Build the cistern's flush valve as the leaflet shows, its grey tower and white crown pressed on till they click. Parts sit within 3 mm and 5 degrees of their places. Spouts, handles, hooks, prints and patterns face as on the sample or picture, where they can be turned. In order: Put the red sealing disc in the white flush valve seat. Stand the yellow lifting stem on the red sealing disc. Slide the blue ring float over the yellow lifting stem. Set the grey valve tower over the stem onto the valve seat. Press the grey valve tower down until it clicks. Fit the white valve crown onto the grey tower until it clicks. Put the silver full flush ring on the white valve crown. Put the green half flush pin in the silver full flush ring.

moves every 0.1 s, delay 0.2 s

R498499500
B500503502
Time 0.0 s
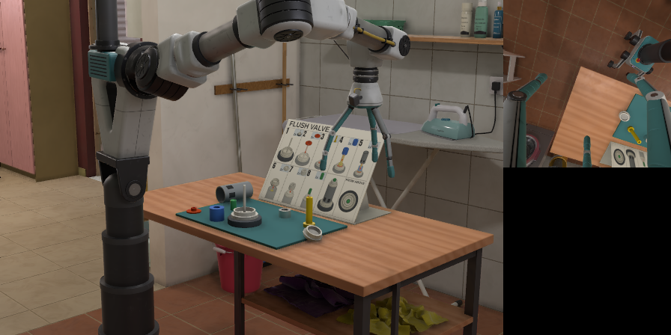C513 R566597688500600500445500583175t500404700i583548700m417548700e514504618

B498511507
B496522515
B494533522
B493543529
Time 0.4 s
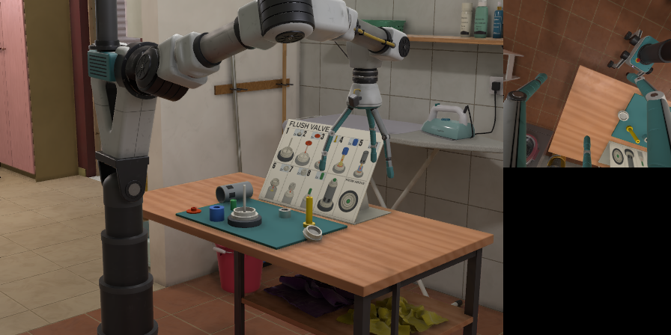C513 R565598691499600501444499583175t500404700i583548700m417548700e514504620

B491551534
B489557539
B488561542
B487563544
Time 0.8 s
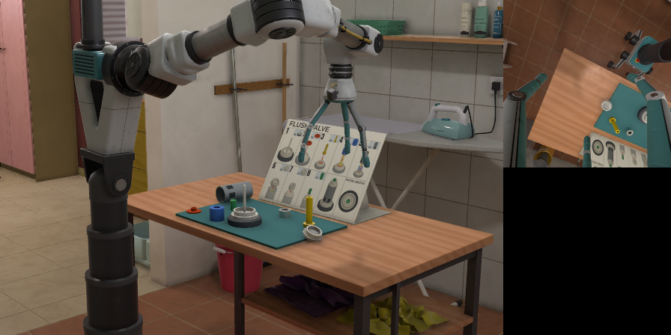C513 R552597720499600500436500577175t500404700i583548700m417548700e509502643

B487564545
B487564545
B487562543
B488557540
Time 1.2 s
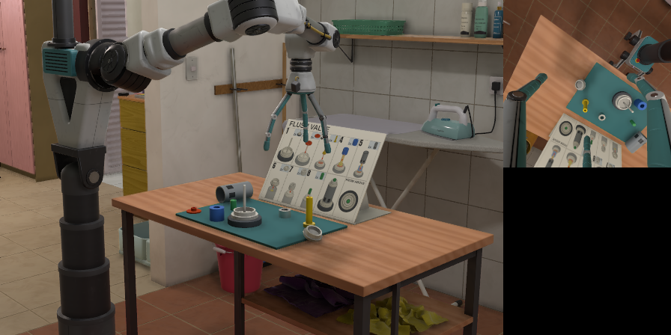C513 R529597758500600500426500568175t500404700i583548700m417548700e498503675

R500499498 B490551536
B492544531
B494535525
B496525517
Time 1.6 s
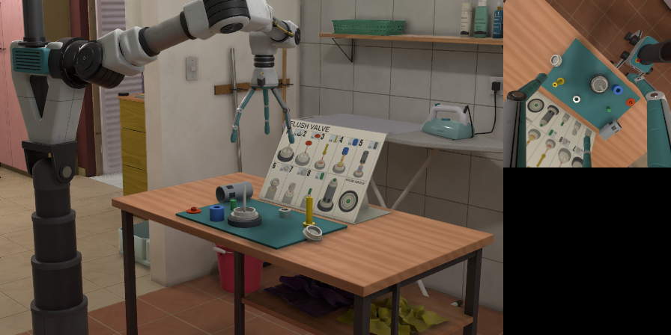C513 R506597789500600500419500559175t500404700i583548700m417548700e484504702

B497514510
hold
hold
hold
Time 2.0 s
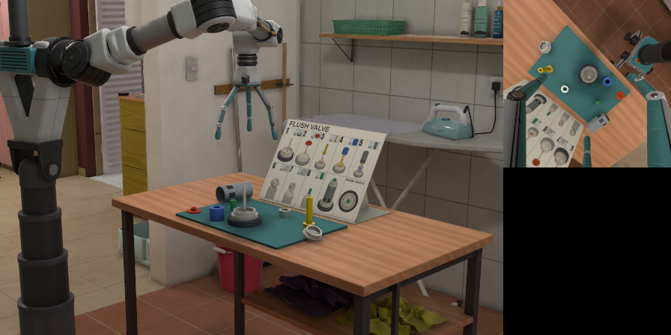C513 R496597800500600500416500555175t500404700i583548700m417548700e476505714

hold
hold
hold
R488499506500497500500t500504500i496498500m504498500 B500500500
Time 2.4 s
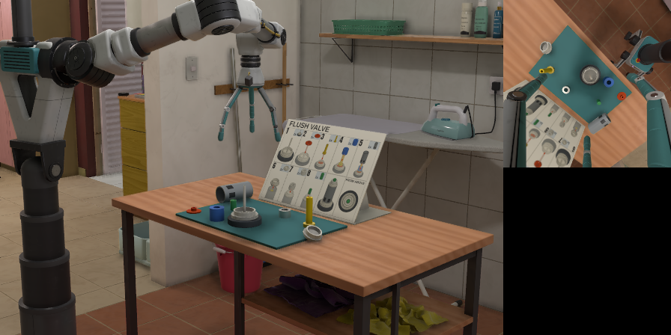C513 R498597798499600500416499555175t500404700i583548700m417548700e477505714

R480501510500493500500t500510500i492495500m509495500
R471503515500488500500t500512500i490494500m510494500
R462504521500484500500t500511500i490495500m509495500
R454505525500481500500t500511500i490495500m509495500
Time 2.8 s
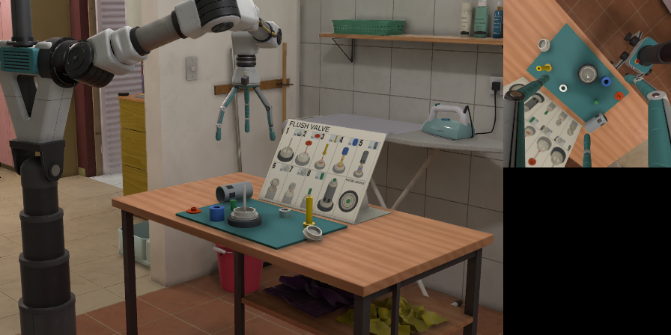C513 R494598800499600500414500551164t500412700i577544700m424544700e476503715

R448505529500479500500t500511500i491495500m509495500
R445506530500477500500t500511500i491494500m509495500
R444507531501476500500t500511500i491494500m509494500e501489535
R443507531501476500500t500511500i491494500m510494500e500490539
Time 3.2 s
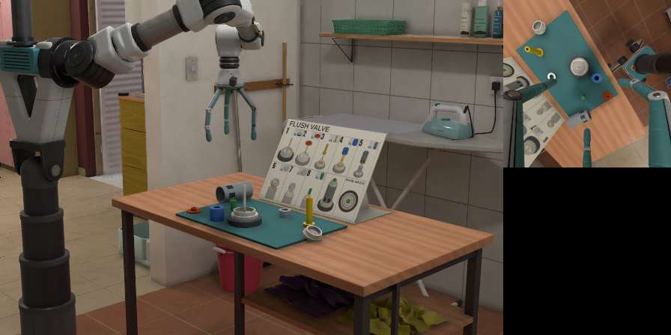C513 R481599808500600499406500533136t500426700i564537700m435537700e477498723

R443509530501476500500t500511500i490495500m510494500e499491542
R446514529500477500500t500511500i490495500m510495500e499493545
R450521527500478500500t500511500i490495500m510495500
R462526520500480501500t500512500i490494500m510494500
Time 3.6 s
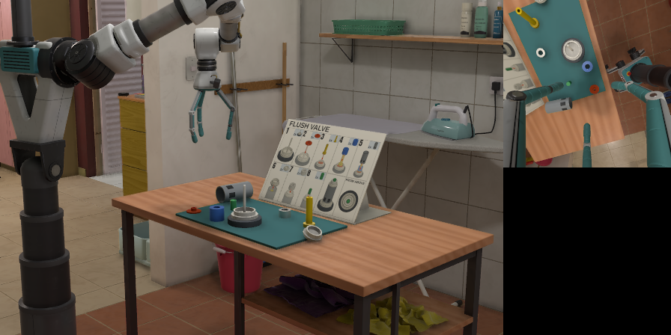C513 R464602818501600500400501507107t500441700i552530700m448530700e476493737

R475527512501484501500t500512500i490494500m510494500
R487520506501490501500t500512500i490494500m510494500
Rt500512500i490494500m510494500
R497504500t500512500i490494500m511494500
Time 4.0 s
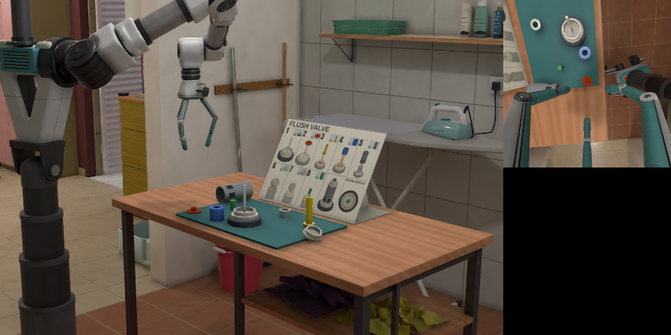C513 R452610825501600499401500486078t500456700i540523700m460523700e475492751

Rt500513500i489494500m511494500
Rt500513500i489494500m511494500
Rt500506500i490494500m510494500
Rt500504500i495497500m505497500
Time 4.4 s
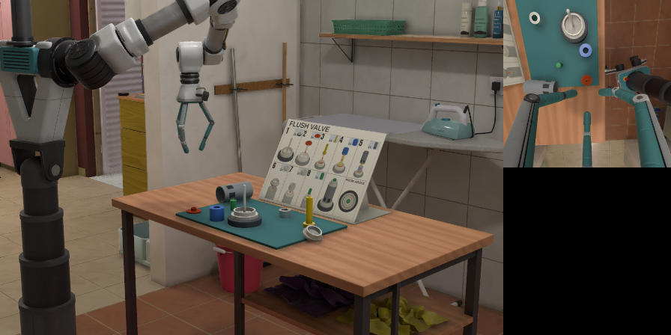C513 R452612825500600500401500483047t500473700i527516700m474515700e476493753

Rt500503499i497498499m503498499
R498498500t500509498i492495497m508495497
R497497500t500501500i499499500m501499500
Rt500498501
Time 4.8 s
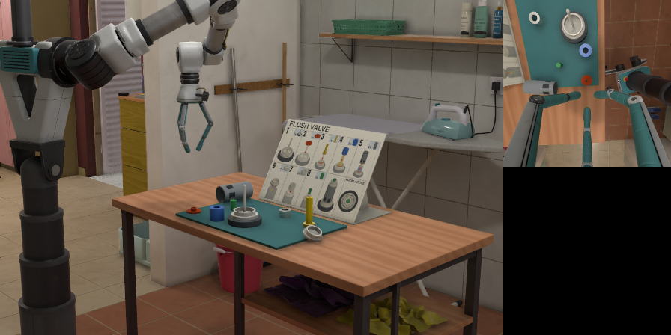C513 R452612825500600500401500484030t500480699i519511699m481511699e476493753

hold
Rt500498500
hold
R499499499
hold
R499501499
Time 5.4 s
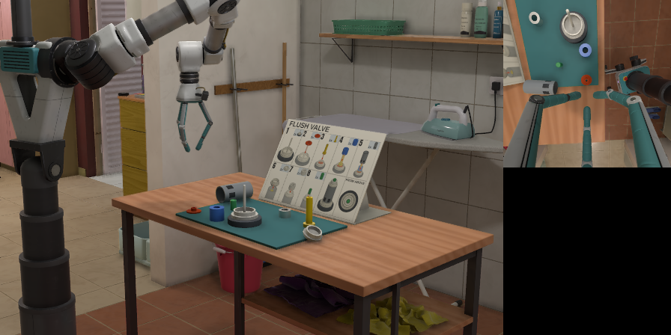C513 R451612825500600500401500484029t500479699i518510700m482510700e476493753

R498505500e497500501
R498512500e493501504
R498519500e491506506
R499526500e491511507
R499533500e493517509
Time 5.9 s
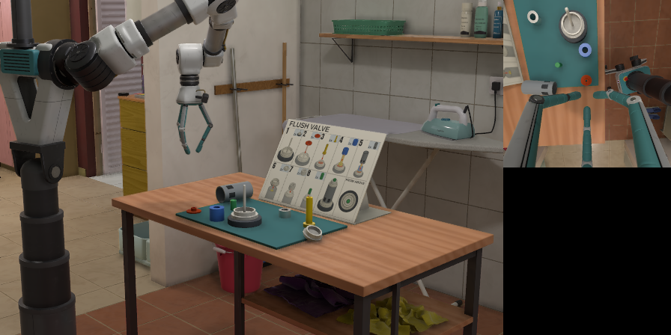C513 R451615825500600500401500484029t500479699i518510700m482510700e475493754

R499533500e494520508
R498532500e496522507
R498528500e497522504
R499527499e498523503
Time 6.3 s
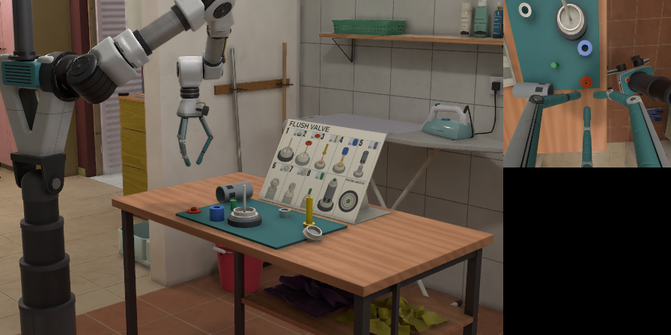C513 R451625825500600500401500484029t500479699i518510700m482510700e472497758

R499525500e499523502
R499526499e499523503
R498525500e499523503
R498527500e499523504
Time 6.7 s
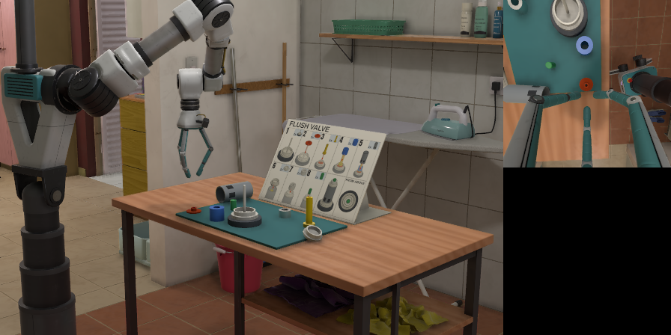C513 R451634825500600500401500484029t500479699i518510700m482510700e470503759

R498527500e499523504
R499527499e499523504
R499525500e499522504
R499525499e499522505
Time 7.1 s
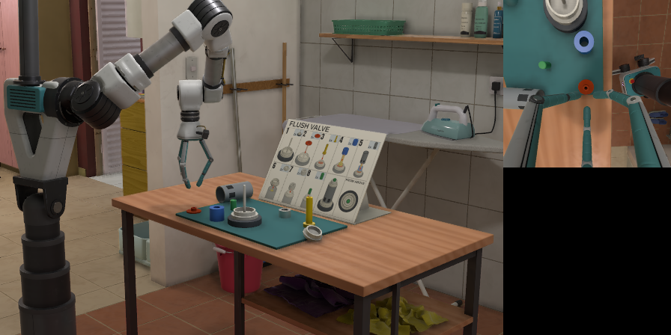C513 R451643825500600500401500484029t500479699i518510700m482510700e470509761

R499523500e498520505
R498520499e497518503
R498513500e496513500
Re496507499
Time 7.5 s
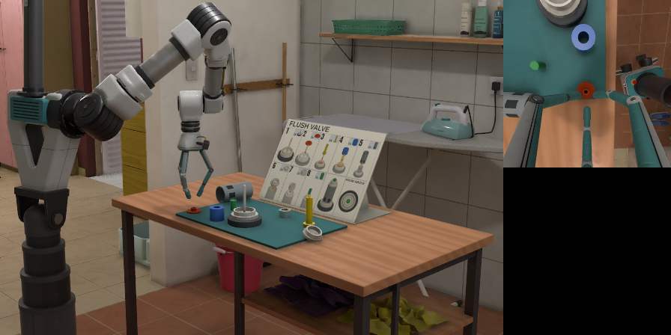C513 R452651825500600500401500484029t500479699i518510700m482510700e469515763

hold
hold
hold
hold
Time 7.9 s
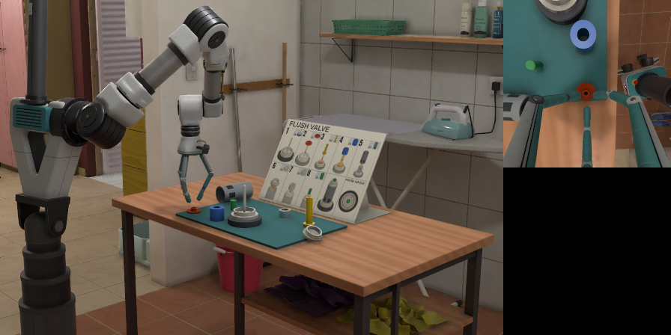C513 R451653825500600500401500484029t500479699i518510700m482510700e466517763

R502514499e514516502
R505526498t500503500i498499500m502499500e523528503
R505528498t500504499i495497499m505497499e525531502
R503521499t500502500i498499500m502499500e519525500
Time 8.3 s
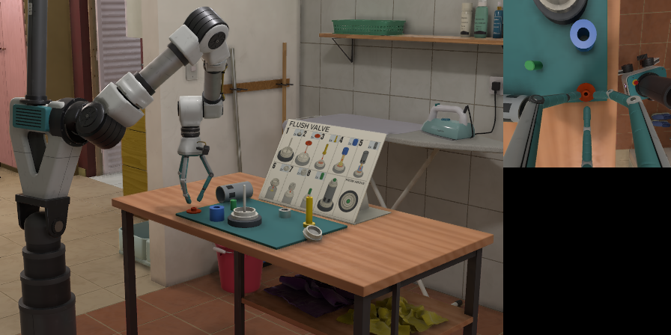C513 R452655825500600500401500483029t500479699i518510700m482510700e467518764

Re512516499
hold
Rt500502500i499499500m501499500
Rt500504500i497498500m503498500
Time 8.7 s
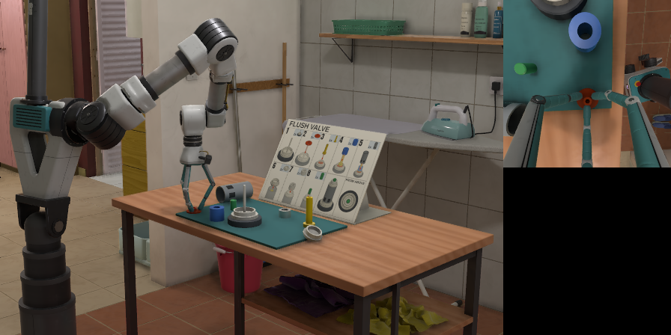C513 R453661825500600500401500484022t500482699i515508699m485508699e473526764

hold
Rt500504501i497498501m503498501
Rt500504501i501501501m499501501
R499502499t500505500
Rt500506500
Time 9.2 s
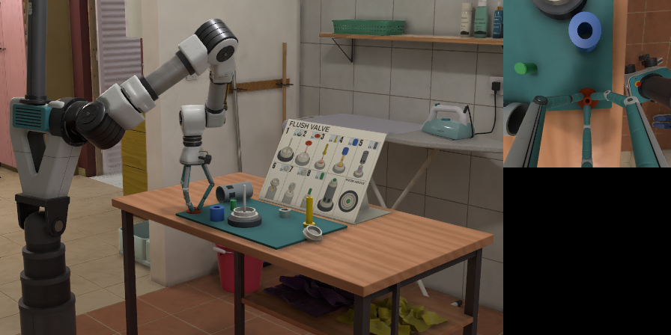C513 R453661825500600500401500484016t500486700i513507699m487507699e473526764

Rt500502499i498498499m502498499
Rt500505498i492495497m508494497
Rt500507497i487492495m514491495
Rt500510497i485491495m515491495
Rt500510496i486492495m514492495
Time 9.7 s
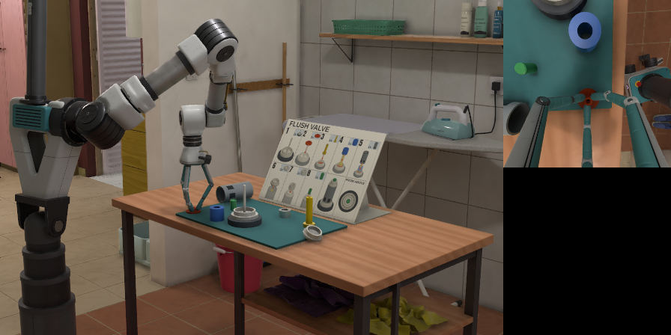C513 R453661825500600500401500484014t500489699i512508699m488507699e473526764

hold
hold
hold
hold
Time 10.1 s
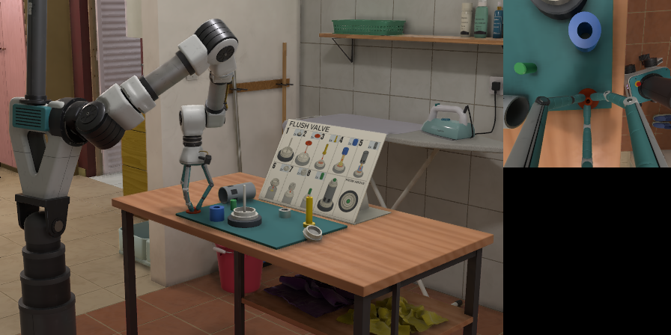C513 R453661825500600500401500484013t500490699i512507699m488507699e473526764

hold
hold
hold
hold
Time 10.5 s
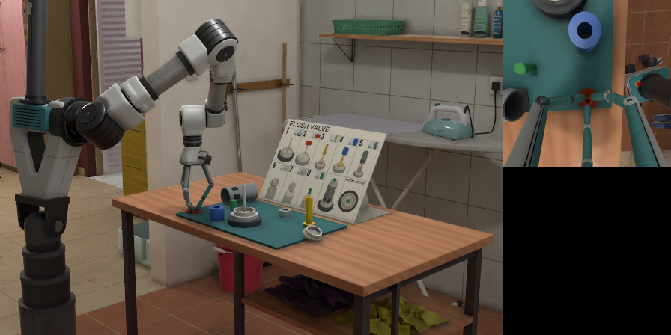C513 R453661825500600500401500484013t500490699i512507699m488507699e474526764

hold
hold
hold
hold
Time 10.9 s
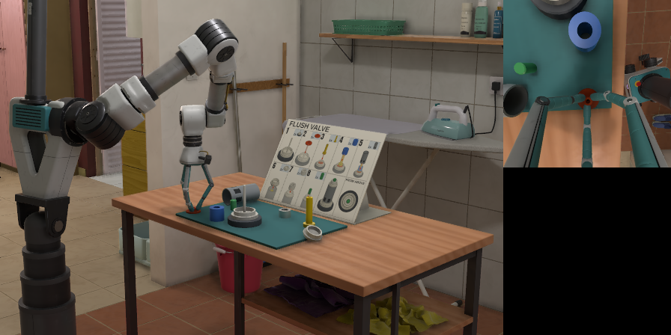C513 R453661825500600500401500484013t500490699i512507699m488507699e474526764

hold
Rt500509497i486493495m515493495
hold
R499499499
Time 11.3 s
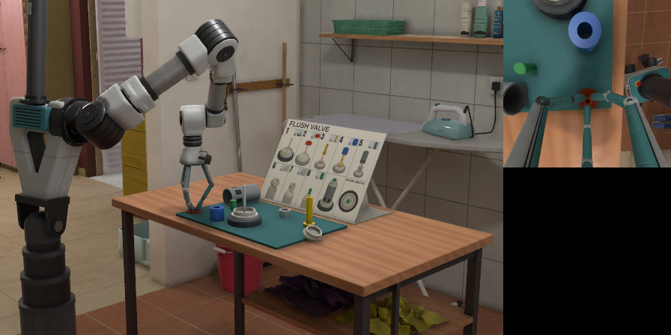C513 R453661825500600500401500484013t500490699i512507699m488507699e474526764

R499496499e505505493
R501489498500499499500e508508483
R503479496500497499500e511511472
R510469491500494499500e515516455
R519462485500489500500
R529458477500485500500
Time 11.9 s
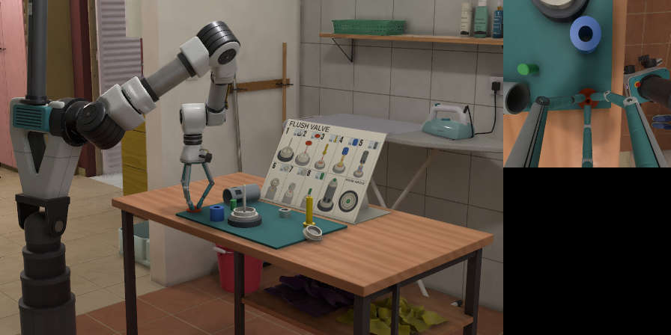C513 R454659824500600500402500483013t500490699i512507699m489508699e475528760

R537456472500482500500
R541455468500480500500
R543456466499479500500
R545458465499479500500
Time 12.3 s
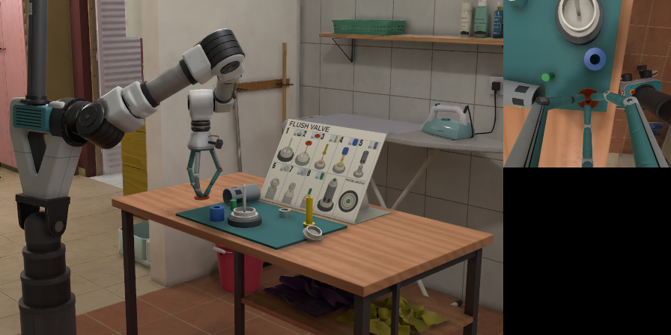C513 R462646818500600500405501469013t500490699i512507699m489508699e478532741

R546461464499479499500e500535445
R548468463499479499500i485494495
R550476461499480499500
R545489465499483499500
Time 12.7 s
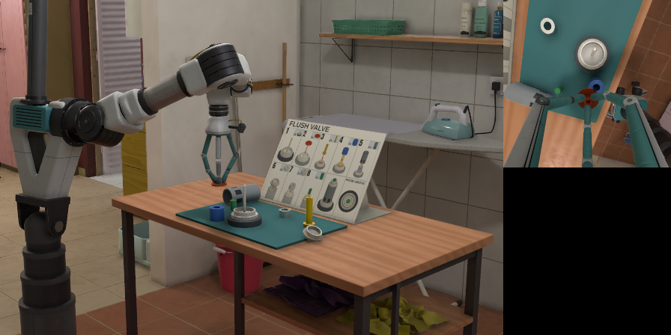C513 R476633808500600501414500449013t500490699i512507699m489508699e478541720

R537501471499488499500
R524507481499492499500
hold
hold
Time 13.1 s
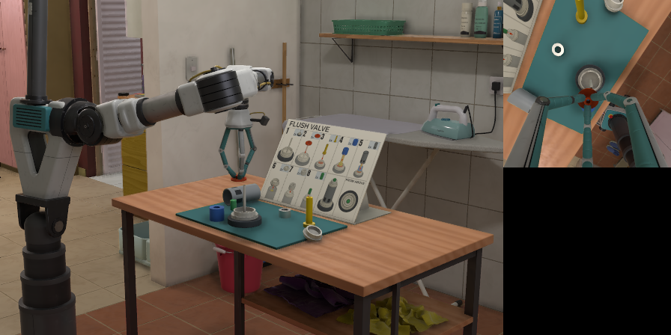C513 R491628796500600501426501433013t500490699i512508699m488508699e478554707

hold
hold
hold
R498500500
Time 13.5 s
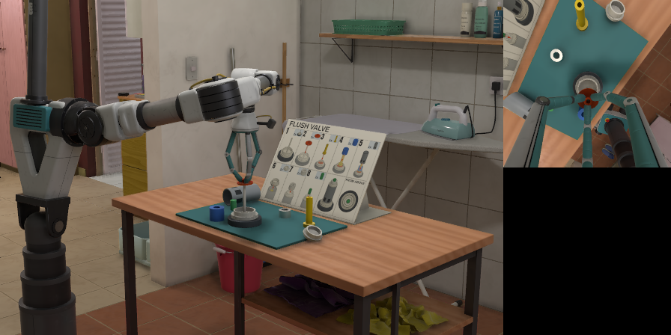C513 R494630794501600500428501430013t500490699i512508699m488508699e478558706

R497501501
R497506501
R498512501
R498524500
R499536500
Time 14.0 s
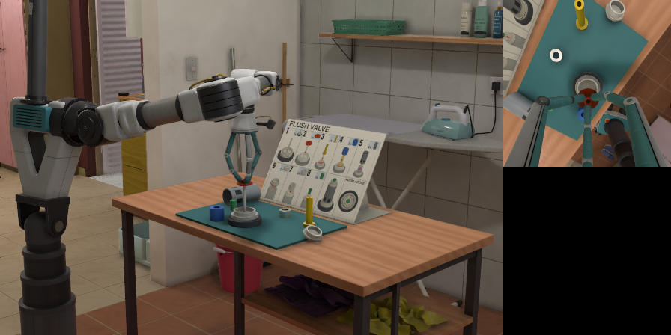C513 R494631794501600500428501430013t500490699i512508699m488508699e478558706

R499546500
R499549500t500508498i485492494m516494494
R499543500t500505499i490494496m512496496
R499532500500500500500
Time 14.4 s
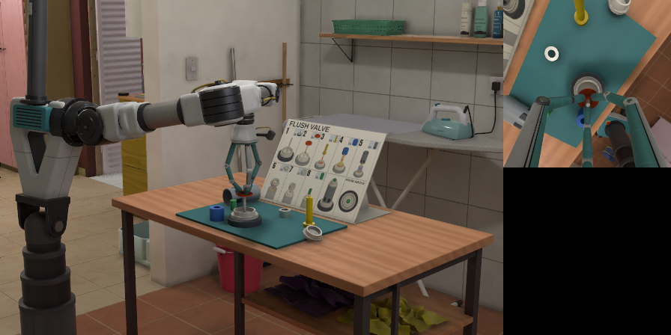C513 R494641794501600500428501430013t500490699i511508699m488507699e479562706

R499519500m512495496
Ri489495496
hold
hold
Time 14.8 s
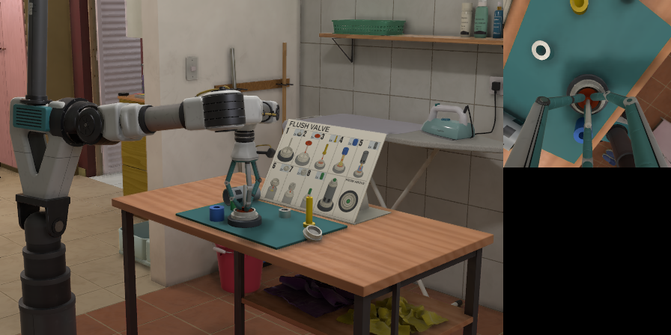C513 R494653794500600500428500430013t500489699i512507699m489508699e481565707

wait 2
Rt500503499i494498498m506497498
Rt500499500i500500501m500500501
Ri501500500m499501500
Rt500498500i501501500m499501500
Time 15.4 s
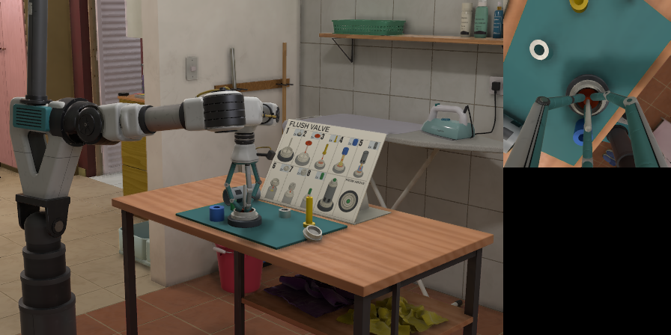C513 R494654794500600500428500430013t500489699i512507699m488508699e481565707

Rt500498500i502501500m498501500
Rt500497500i502502500m498502500
Ri503502500m497502500
hold
Ri503501500
Rm498501500
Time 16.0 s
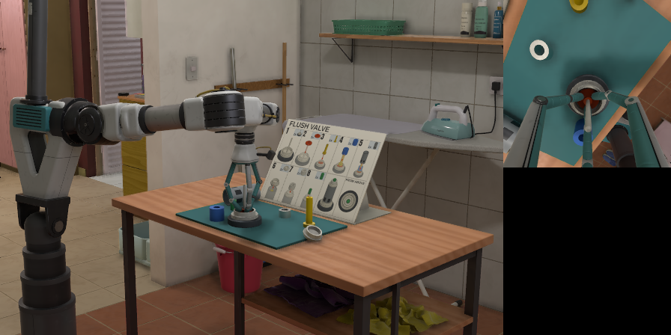C513 R494653794500600500428500430021t500485699i515509699m485510699e481565707

R498493500t500494500i504502500m494503500
R499483500i505503500m494503500
R499469500500498500500t500495500m498500500e498499496
R498456500500495500500i500500501
R501446500500492500500i498499500m502498500
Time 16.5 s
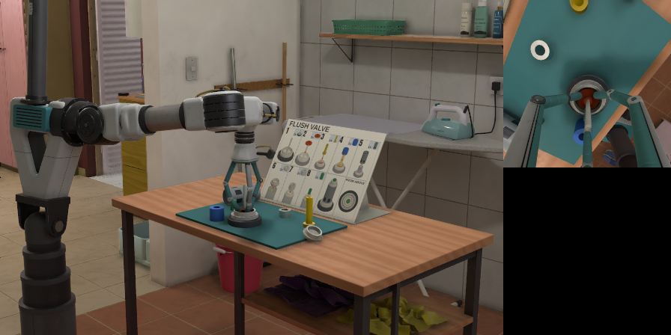C513 R494652794500600500428500430032t500480699i519512699m480513699e481565707

R507439499500490500500
R519442496500489500500i499499500
R535452493500489500500
R549469490500489500500
